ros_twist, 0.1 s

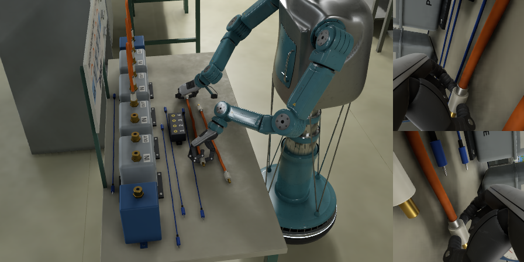R 501 -231 3, 2 -53 -85, 100 4 0, 7, tips 17 31 107, 18 61 109, 7 44 67. L 492 225 2, -1 54 -84, -100 -2 0, 7, tips 18 -31 106, 18 -62 108, 6 -44 68. Base. Camera 679 1484 1204, -10 -77 -63, -99 14 -1

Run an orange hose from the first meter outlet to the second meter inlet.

right_twist: {linear: {x: 0.000, y: 0.001, z: 0.006}, angular: {x: 0.05, y: -0.01, z: 0.00}}
right_gripper: {position: 0.000}
right_thumb: {thumb_x: 0.010, thumb_y: 0.001, thumb_z: -0.005}
right_index: {index_x: 0.007, index_y: -0.008, index_z: -0.013}
right_middle: {middle_x: 0.000, middle_y: 0.000, middle_z: -0.013}
left_twist: {linear: {x: 0.000, y: 0.000, z: 0.000}, angular: {x: 0.00, y: 0.00, z: 0.00}}
left_gripper: {position: 0.000}
left_thumb: {thumb_x: 0.000, thumb_y: 0.000, thumb_z: 0.000}
left_index: {index_x: 0.000, index_y: 0.000, index_z: 0.000}
left_middle: {middle_x: 0.000, middle_y: 0.000, middle_z: -0.009}
cmd_vel: {linear: {x: 0.000, y: 0.000}, angular: {z: 0.00}}
